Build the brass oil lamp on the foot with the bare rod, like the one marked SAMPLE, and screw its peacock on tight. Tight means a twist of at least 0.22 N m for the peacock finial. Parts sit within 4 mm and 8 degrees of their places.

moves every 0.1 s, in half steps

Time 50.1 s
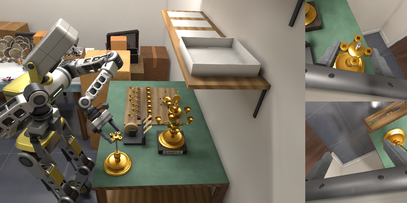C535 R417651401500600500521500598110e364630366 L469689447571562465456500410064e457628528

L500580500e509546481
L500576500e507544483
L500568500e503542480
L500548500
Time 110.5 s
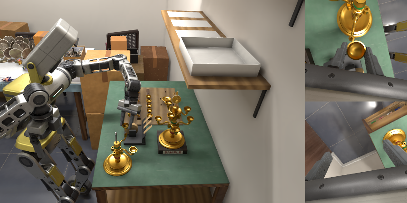C535 R417651401500600500521500598110e364630366 L477693473483591462409500541037e461645562

L502500490
L502500488
L502502490
L502502490
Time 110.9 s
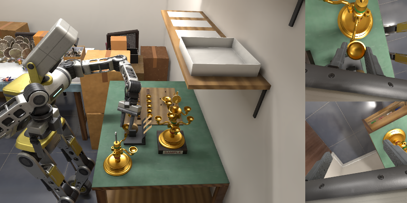C535 R417651401500600500521500598110e364630366 L477693471483591462409500541037e462645560

L502502490
L502502488
L502502488
L502502490
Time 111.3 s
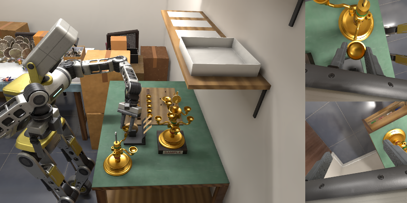C535 R417651401500600500521500598110e364630366 L478694469483591462409500541037e462646558

L499504492
L499506492
L501508494
L500510498
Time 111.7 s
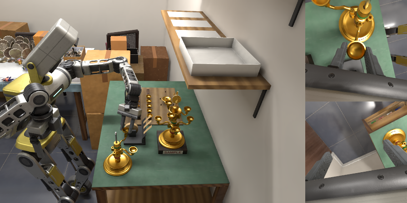C535 R417651401500600500521500598110e364630366 L478695467483591462409500541037e463646556

L500510500
L500510500
L500510500
L500510500
